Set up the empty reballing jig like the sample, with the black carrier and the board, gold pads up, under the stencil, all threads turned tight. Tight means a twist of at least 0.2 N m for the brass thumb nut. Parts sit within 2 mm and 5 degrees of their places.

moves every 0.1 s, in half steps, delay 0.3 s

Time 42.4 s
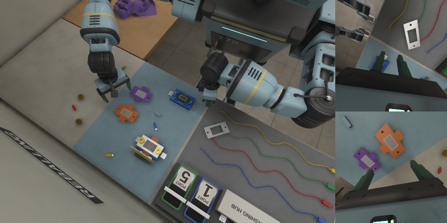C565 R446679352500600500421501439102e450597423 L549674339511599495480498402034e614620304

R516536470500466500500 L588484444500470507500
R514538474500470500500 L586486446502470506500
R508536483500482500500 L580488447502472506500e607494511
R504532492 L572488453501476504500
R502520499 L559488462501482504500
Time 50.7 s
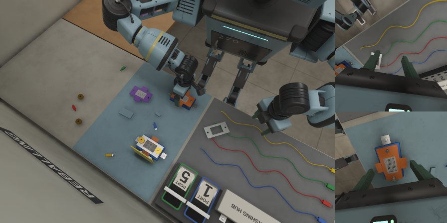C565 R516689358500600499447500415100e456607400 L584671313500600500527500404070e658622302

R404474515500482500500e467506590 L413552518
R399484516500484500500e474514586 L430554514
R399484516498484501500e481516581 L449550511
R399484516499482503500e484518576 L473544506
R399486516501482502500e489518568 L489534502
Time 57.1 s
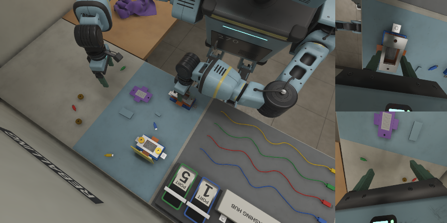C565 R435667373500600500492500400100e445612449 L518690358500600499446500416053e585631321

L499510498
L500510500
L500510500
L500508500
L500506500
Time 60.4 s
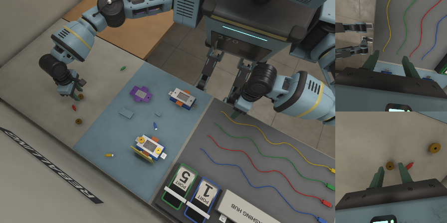C565 R393693364500600500492500400040e447623417 L575670327500600500446500416064e650621301

L548494474
R498502501 L534494482
L521496488
R500500500 L510498493500500500500
hold
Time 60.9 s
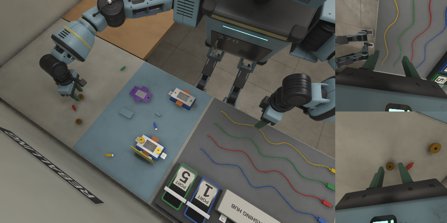C565 R393693364500600500492500400040e447623417 L593667317500600500446500416064e669621305

hold
hold
R498506501
R495510503500498500500
R495516506500494500500
R495522506
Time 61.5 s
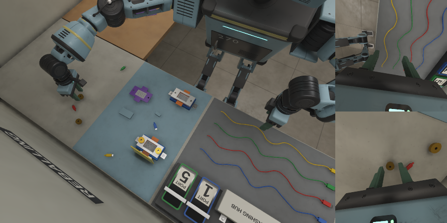C565 R393694364500600500492500400040e447623417 L595667316500600500446500416064e670621306

R495522503500498500500
R497518502500498500500
R500512500
R500508500
hold
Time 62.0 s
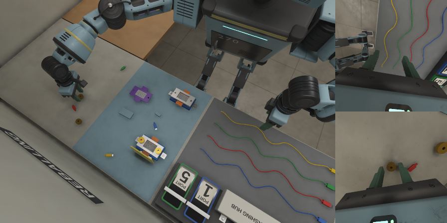C565 R392699366500600500495500400040e447626416 L594667316500600500446500416064e670621306

hold
R500500500500500500473
hold
hold
hold
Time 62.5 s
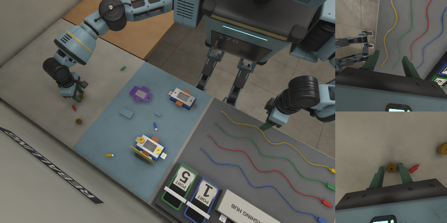C565 R392700366500600500495500400040e447627416 L594667316500600500446500416064e670621306

hold
hold
R500488500
R500472500
R504448499500496500500
R513432501500492500500
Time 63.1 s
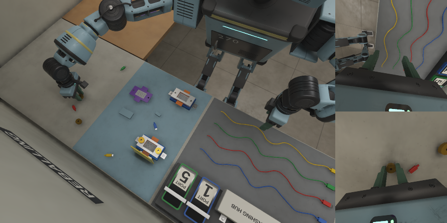C565 R392700366500600500495500400025e447626416 L594667316500600500446500416064e670621306

R534428501500482500500
R560436500500472500500
R582458499500468500500
R595482500501466497500
R602494500501464497500e496500551
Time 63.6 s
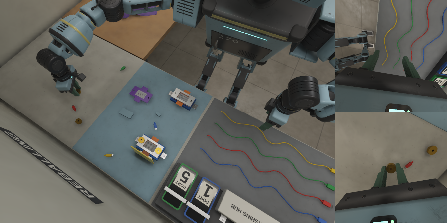C565 R397684365500600500506500400025e445616426 L594667316500600500446500416064e670621306

R604500499501464497500
R604500499502464499500
R605500498500464500500
R605502501499464498500
R603502502501464497500
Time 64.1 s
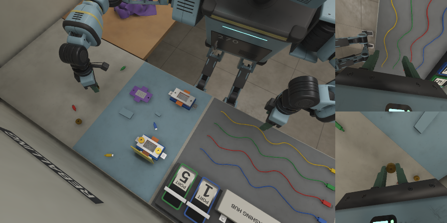C565 R423680365500600500538500407025e444614439 L594667316500600500446500416064e670621306

R602500500502464499500
R603500497502464499500e499500488
R604500499501464497500
R602502500501464497500
R602502500500466500500
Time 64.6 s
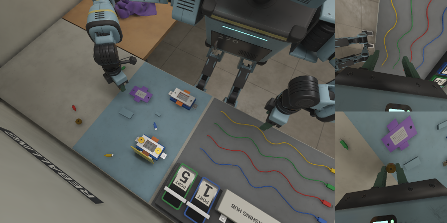C565 R452680365499600500567501426025e444613440 L594666316500600500446500416064e670621306

R602500500500466500500
R601498499502464499500
R601500499501464497500e509494443
R599502500499466498500
R593506501500468500500
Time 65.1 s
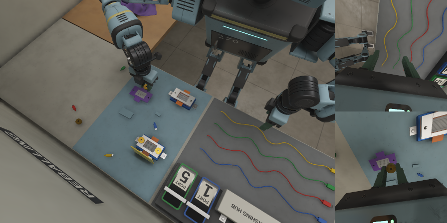C565 R480680364499600500588501453025e446610429 L594667316500600500446500416064e670621306

R578514500500476500500
R560524500501486497500
R537528501
R514528500
R503520501
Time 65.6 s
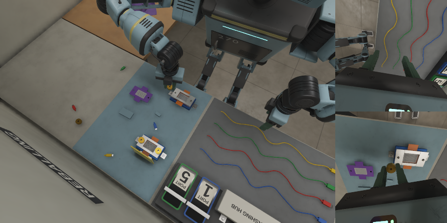C565 R505682364500600500598500479025e450608412 L595666316500600500446500416064e670621306

hold
R500502500
Re498508501
hold
hold
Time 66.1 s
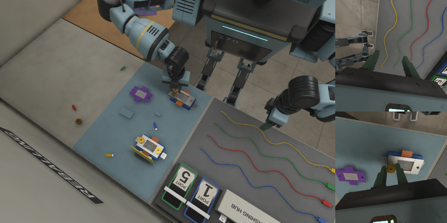C565 R508688364501600500598499480025e451610410 L594666316500600500446500416064e670621306

hold
R500502500499500503500
R500506500
R500508500
R500508500
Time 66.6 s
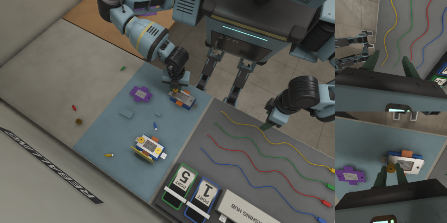C565 R508688364500600500598500480025e450611409 L594666316500600500446500416064e670621306

R500508500
R500508500
R500508500
hold
R500502500
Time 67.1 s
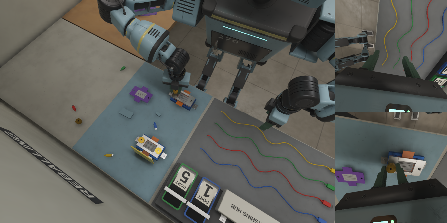C565 R508690364499600500598500480025e451612409 L594666316500600500446500416064e670621306

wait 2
R500502500499544503500
R500502500499588503500e497504499
R500502500500604500500
R500502500500606500500e497504502
R500502500500606500500
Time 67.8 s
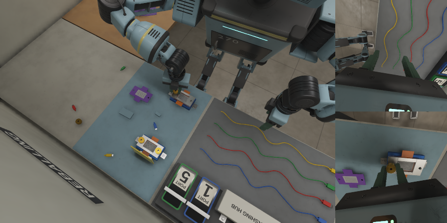C565 R508691364499600499591501459025e451612408 L594666316500600500446500416064e670621306

R500502500500606500500e497510499
R502502499500606500500
R501502497499606498500
R501502497499606498500e498506501
R501502497500606500500
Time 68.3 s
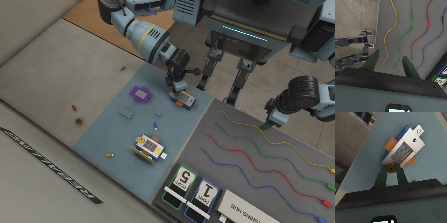C565 R508691364499600500514500401025e450613409 L594666316500600500446500416064e670621306

R501502497500606500500e497506499
R501502497498606501500
R501502497498606501500e499510503
R501502497497606499500
R498502497497606499500
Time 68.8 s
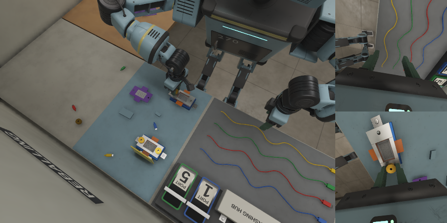C565 R508691364499600500424499435025e450614409 L594667316500600500446500416064e670621306

R498502497500606500500e500504500
R498502497500606500500
R498502497498606501500e498508501
R498502497498606501500
R498502497498606501500e498508501
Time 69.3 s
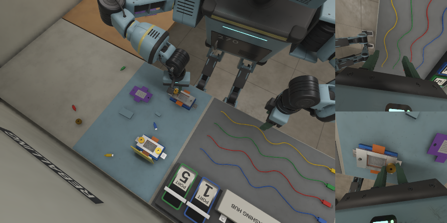C565 R508691364499600500404499529025e450615409 L595666316500600500446500416064e670621306

R499502498500606500500
R499502498498606501500e498508501
R499502498498604501500
R497502499499598498500
R497502499500562500500e498508504
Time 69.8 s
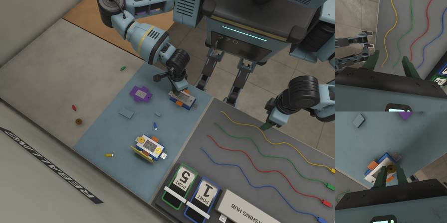C565 R508691364499600500473500596025e450617409 L594666316500600500446500416064e670621306

hold
hold
hold
R500500500500500500500
hold
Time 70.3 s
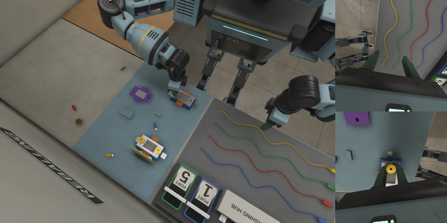C565 R508691364499600500529500596025e450618410 L595667316500600500446500416064e670621306

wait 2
R499502498500456500510
R497502499500412500500e502494499
R500502500500396500500
R500500500500396500500e500500500
R500500500500396500500
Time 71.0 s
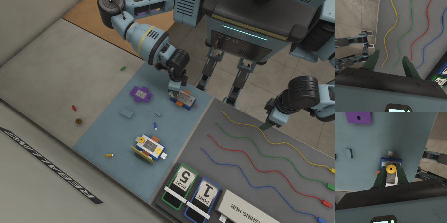C565 R508691364499600500507500600035e450617409 L594666316500600500446500416064e670621306

R500500500500396500500
R500500500500394500500e500496500
R500500500500394500500
R500500500500396500500e500496500
R500500500500396500500
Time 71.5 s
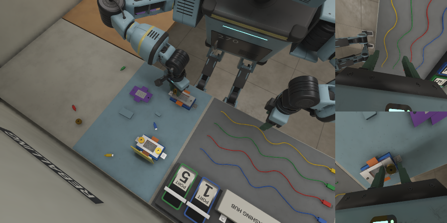C565 R508691364499600500420499560035e450616409 L594667316500600500446500416064e670621306

R500500500500396500500e502498499
R500500500500396500500
R500500500500396500500e500494500
R500500500500396500500
R500500500500396500500e503498498
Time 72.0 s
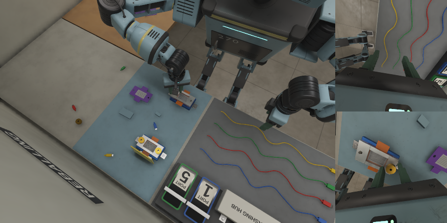C565 R508691364499600499406499466035e450615409 L594666316500600500446500416064e670621306

R500500500501396502500
R500500500500396500500e501498497
R500500500500394500500
R500500500500396500500e499500498
R500500500500396500500
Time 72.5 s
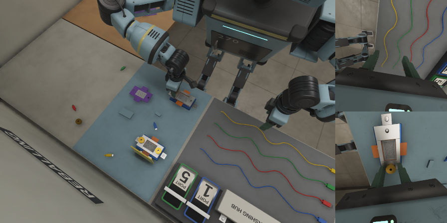C565 R508691364499600500477500403035e450613409 L594667316500600500446500416064e670621306

R500502500500396500500
R500500500500396500500e500494500
R500500500500396500500
R500500500500410500478e498502501
R500500500500484500500
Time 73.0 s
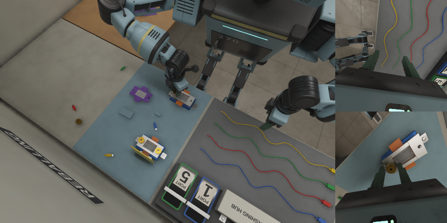C565 R508691364499600500569501428035e451612408 L594667316500600500446500416064e670621306

R500500500500562500500
R500500500500598500500e498504501
R500500500500604500500
R500500500500604500500e498506501
R500500500500606500500
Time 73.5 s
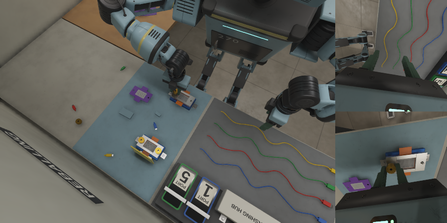C565 R508691364499600500579501439026e451612408 L594667316500600500446500416064e670621306

R500500500500606500500e497504499
R500500500500604500500
R502500499498604501500e497506499
R502500499498604501500
R501500497500604500500e498510501
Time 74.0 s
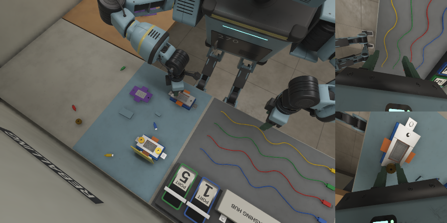C565 R508691364499600500491500400025e450613409 L594666316500600500446500416064e670621306

R501500497499606498500
R501500497497606499500
R501500497500604500500e500506500
R501502497500604500500
R499502498498604501500e500508500
